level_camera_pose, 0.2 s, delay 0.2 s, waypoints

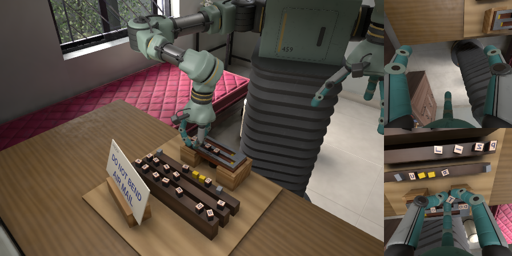R 11 516 650, -10 99 -2, -23 0 97, 11, tips 0 -8 146, 15 6 148, -15 7 148. L 368 314 526, 0 100 0, -95 0 30, 142, tips 0 82 147, 71 -41 147, -71 -41 147. Base. Camera 659, 0 58 82, 100 0 0
R503629413490599498477500597011t500500500i500500500m500500500 L592579382500600500405500530142t500500500i500500500m500500500 B500500500

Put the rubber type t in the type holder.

R518629411486598490441499581000t500501501i493499497m506498498
